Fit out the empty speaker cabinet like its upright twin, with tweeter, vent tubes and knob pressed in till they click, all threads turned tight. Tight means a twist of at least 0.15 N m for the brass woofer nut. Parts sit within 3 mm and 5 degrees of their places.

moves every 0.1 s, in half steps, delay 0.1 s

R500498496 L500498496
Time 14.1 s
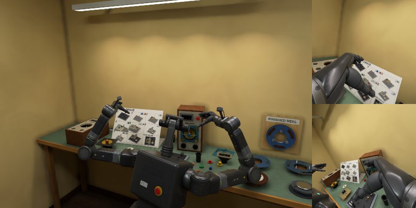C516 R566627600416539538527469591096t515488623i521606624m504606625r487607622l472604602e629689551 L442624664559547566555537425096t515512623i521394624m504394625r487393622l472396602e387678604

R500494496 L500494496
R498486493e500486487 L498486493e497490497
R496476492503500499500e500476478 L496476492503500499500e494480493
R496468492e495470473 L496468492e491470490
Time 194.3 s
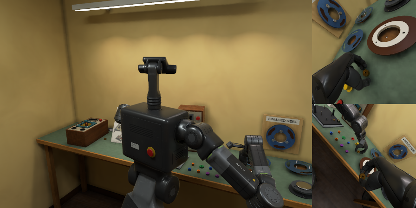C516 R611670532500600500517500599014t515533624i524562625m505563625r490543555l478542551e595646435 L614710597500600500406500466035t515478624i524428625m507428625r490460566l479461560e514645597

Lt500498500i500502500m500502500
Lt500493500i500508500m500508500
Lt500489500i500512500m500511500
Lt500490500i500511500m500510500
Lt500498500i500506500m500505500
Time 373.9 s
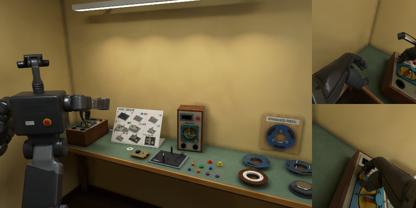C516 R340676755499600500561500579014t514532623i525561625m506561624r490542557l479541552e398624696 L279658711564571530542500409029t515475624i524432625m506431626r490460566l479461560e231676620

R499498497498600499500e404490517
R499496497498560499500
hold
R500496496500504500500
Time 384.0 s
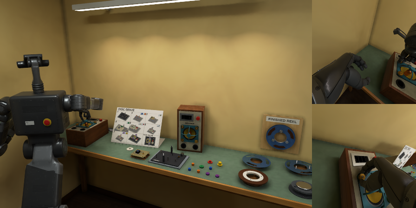C516 R340676755500600501593500538014t511533623i524561625m506562625r490542556l478541551e381624699 L279659711564571530542500409029t515475624i524432625m506431626r490460566l479461560e231676620

Rt508518494r500501499
hold
Rt509516495i499493498m500491497r500501500
R499496497t504507498i499497499m500496499
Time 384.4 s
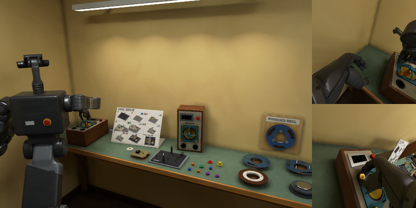C516 R340676755500600500594499535014t512533623i524561625m506562625r490543556l478541551e380623700 L279658711564571530542500409029t515475624i524432625m506431626r490460566l479461560e231676620

R499492497t499500500i499500500m499500500r500499500e502490501
R501492498499490502500t499499500i500501500m500501500e511480506
R501492498500474500500t500498500i500501500m500501499e526478503
R501494496500448500500t500498500i500502500m500502499e549484499
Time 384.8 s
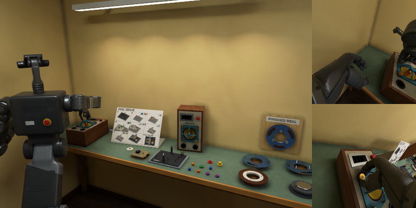C516 R340675755500600500592500539017t511531624i524563625m506564626r490542556l478541551e380621700 L279659711564571530542500409029t515475624i524432625m506431626r490460566l479461560e231676620

R501496496500424500500t500496500i500504500m500503500
R504500495500410500500m500504500
R503500497500408500500t504500501i500499500m500500501r500499505l500499504
R503498497500432500500t504505501i500495500m500495500r500498510l501498509
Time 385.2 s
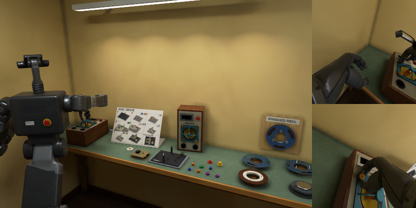C516 R340675754500600500557500582025t511528624i524567625m506567625r490542556l478541551e394618699 L279658711564571530542500409029t515475624i524432625m506431626r490460566l479461560e231676620

R503500499500470500500m500495500
R500502500t501505500i500495500m500494500
R499504497t502508497i499496498m500497498l500500501
R499504497t503521492i498491496m500491495r500501498l500500498
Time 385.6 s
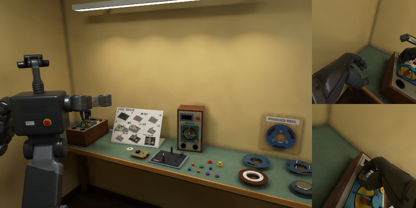C516 R340675754501600500537500593017t514531625i524563626m506562626r490540566l479539559e402617697 L279658711564571530542500409029t515475624i524432625m506431626r490460566l479461560e231676620

R499504497499504502500t504529487i498486494m499487493r500500497
Rt505530487i498485495m499486494l501500497
R501500498500504500500t506530487i498485495m499486494r500500497
R500500500500518500500i497484495r500500497l501501498
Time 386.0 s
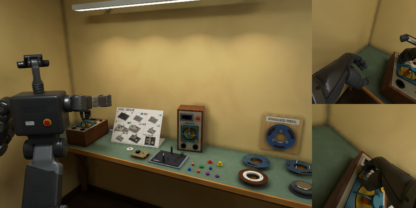C516 R340676754500600500539500592013t513534623i524562625m506562624r490540563l479539557e402618697 L279658711564571530542500409029t515475624i524432625m506431626r490460566l479461560e231676620

R500502500500540500500i497484494l500500498
R500502500500552500500r500500497l500500498
R500502500500556500500t509528488i497486495l500500498
R500500500500558500500
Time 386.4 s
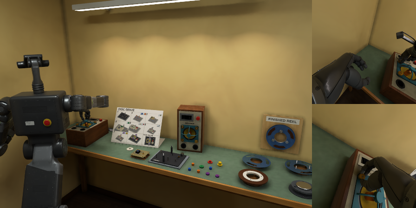C516 R340676754500600500566500575012t510534623i524560625m506563625r490540559l479540554e393620699 L279658711564571530542500409029t515475624i524432625m506431626r490460566l479461560e231676620

R501502498500558500500t511526489i497488495m500486494r500501498l500501498
R503502497500560500500t510524490i497489496e444504507
R503502497500558500500t510523491i497490496
R503502497498542499500r499501499l500501499e460496504
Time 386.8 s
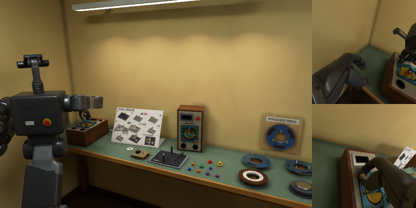C516 R339676755500600501591500542011t511536623i524560625m506564626r491541557l479541552e382621700 L279658711564571530542500409029t515475624i524432625m506431626r490460566l479461560e231676620

R504504495t511522492
Ri498490496r499501499l500501499
hold
Rt510519493i498491497m499486494r500501499
R504502495t505509498i499496499m499494498
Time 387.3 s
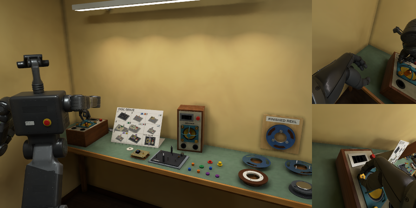C516 R339675755500600500594500535011t511536623i524560625m506564626r490542556l478542551e380620700 L279658711564571530542500409029t515475624i524432625m506431626r490460566l479461560e231676620

R504500495t499500500i499500500m500501500r500500501
R504500495500492500500t500499500i499501500r500499501
R504498495500476500500t500498500i499502500m501502500
R504496495501450498500t501498500i500502500m500502500
R504496495500424500500t500496500i500503500m500504500e574486491
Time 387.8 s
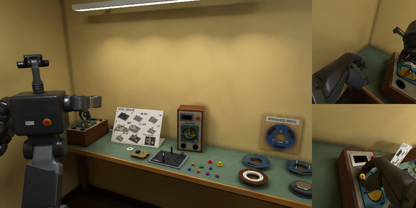C516 R339675755500600500589500546016t511533623i524563625m507566626r490541557l478542551e382620700 L279659711564571530542500409029t515475624i524432625m506431626r490460566l479461560e231676620

R505498498500408500500t502492500i500505499m500504499r500499502l500500503
R505498498500406500500t504498501i499501500m500498499r500499509l501497509e588480482
R503500497502432501500t504503501i499497500m500494499
R501500498502470501500t503503501i500498501m500492500
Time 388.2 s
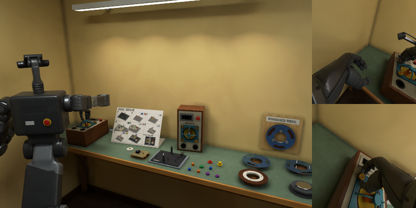C516 R340675754501600500544500590024t513528624i524566625m506568625r490540562l479540556e398617698 L279658711564571530542500409029t515475624i524432625m506431626r490460566l479461560e231676620

R498502499t501504500i500496500m500495500
R498504499t500499500i500501500m500496500
Rt501509498i499496499m500497499l500500499
R499500497499504502500t503523492i498490497m499491496r500500497l500500497
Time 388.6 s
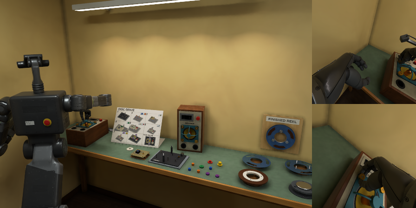C516 R340676754500600500538500593018t515530624i524564625m506562625r490540566l479539560e402617697 L279658711564571530542500409029t515475624i524432625m506431626r490460566l479461560e231676620

Rt505534484i498483494m499486492
R501500498500502500500t505533484i498483494m499485492r500500497l501500497
R501498498500516500500t505533484i497482493m499484492r500500497l501501497
R500498500500540500500t505532485
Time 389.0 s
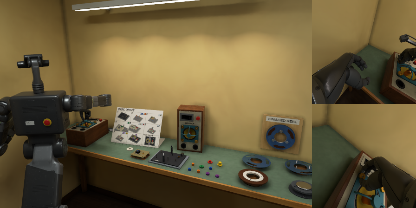C516 R340676754500600500543500590013t514535623i524563625m505562625r490540562l479539556e400617697 L279658711564571530542500409029t515475624i524432625m506431626r490460566l479461560e231676620

R500498500500554500500t506531485r500500497l500500498
R500498500500558500500t508530486i498483494r500501497l500500498e446506512
R503498499500556500500t510529487i498485495m501485493l500500498
R503498499500556500500t511528488i498487495r500501497l500501498
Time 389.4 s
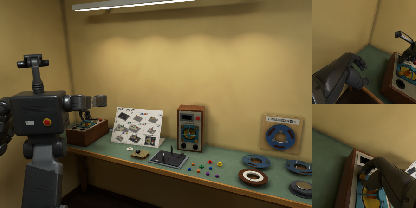C516 R340676754500600500571500570011t509535623i524561625m504562624r490540559l479540554e393619699 L279658711564571530542500409029t515475624i524432625m506431626r490460566l479461560e231676620

R500498500500556500500t512526489m501487494l500501498
R500498500500556500500t513524491i497488496m501488495r500501498
R500498500500540500500t514522491i497489496m500489495l500501499
R501498498t515522492r500501499
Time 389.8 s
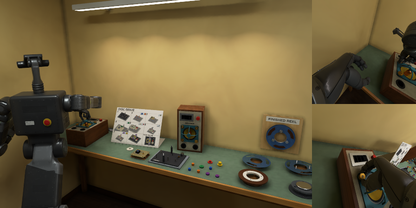C516 R340676754500600500594500535011t508535623i525561625m506562625r490542556l478541551e380621700 L279658711564571530542500409029t515475624i524432625m506431626r490460566l479461560e231676620

R501498498500504500500t515520492i497490496m500489495r499502499
Rt515520493
Rt509518493i497491497m500490496
Rt503509498i499496499m500495499r500499500
R503498499t498500500i500499500m499500500r501499500
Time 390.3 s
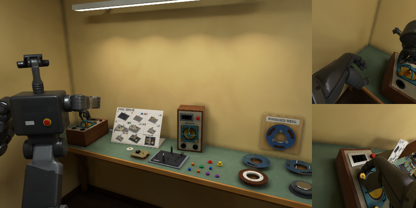C516 R340676755500600500594500534015t512533624i525562625m506563625r490542556l478541551e379621700 L279658711564571530542500409029t515475624i524432625m506431626r490460566l479461560e231676620

Rt499499500i500501500m500501500
Rt500499500i500502500m500501500
Rt500498500i500503500m500502500
Rt500497500i500504500m500504500
Rt502491500i499508500m500508500r499500503l500499504
Rt502492500i499505500r499499503l500499503
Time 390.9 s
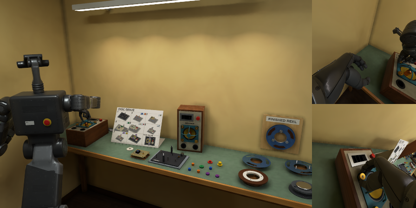C516 R340676755500600500594500534019t512531624i525565625m506565625r491542556l478541551e379621700 L279658711564571530542500409029t515475624i524432625m506431626r490460566l479461560e231676620

Rt502495500r500498507l501498506
Rm501503500r500500504l500500503
Rt501500500r500500503l500500503
R501496498r500500502l500500502
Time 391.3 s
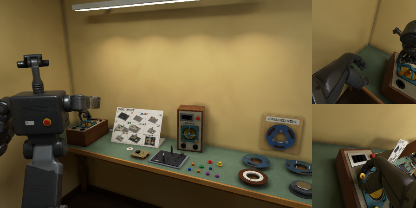C516 R340676755500600500594500534032t514524624i524570625m506572625r490541562l478540556e379621700 L279658711564571530542500409029t515475624i524432625m506431626r490460566l479461560e231676620

Rr500500502
Rm500499500r500500502
R501478498m500497500r500500502l501500501e504474506
R501454498e507446511
R503440499r500499501e509436510
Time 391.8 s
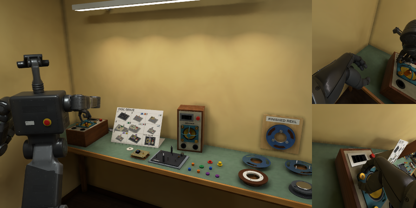C516 R339673755500600500594500534032t515523624i524570625m507571625r490541565l479540559e380616701 L279659711564571530542500409029t515475624i524432625m506431626r490460566l479461560e231676620

R503442497e506446507
R503460497e503468503
Re502484501
hold
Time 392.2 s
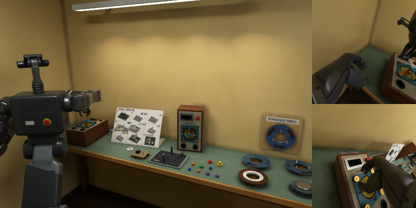C516 R340664755500600500594500534032t515523624i524570625m507570625r490540566l479540559e381609702 L279658711564571530542500409029t515475624i524432625m506431626r490460566l479461560e231676620

hold
R498498493500490500500e508488501
R495498485500480500500e520478499
R495498479500472500500e529482498
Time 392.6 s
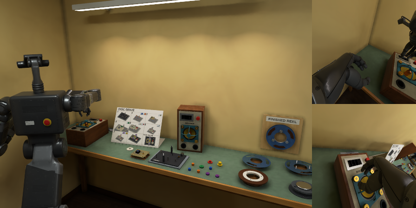C516 R339664754500600500593500536032t515523624i524570625m507570625r490540566l479540559e381607702 L279659711564571530542500409029t515475624i524432625m506431626r490460566l479461560e231676620

R494498476500466500500e531488497
R492500476500462500500
R490500475499462502500
R493502474499462502500
